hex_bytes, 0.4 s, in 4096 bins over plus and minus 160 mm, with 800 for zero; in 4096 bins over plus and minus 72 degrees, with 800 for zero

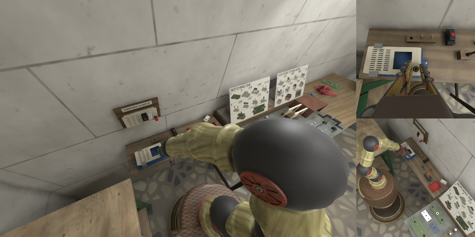R -97 736 351, -23 89 39, 87 2 49, 23. Camera 1718, 0 76 65, 100 0 0

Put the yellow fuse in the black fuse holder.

87D830759800800800D3A
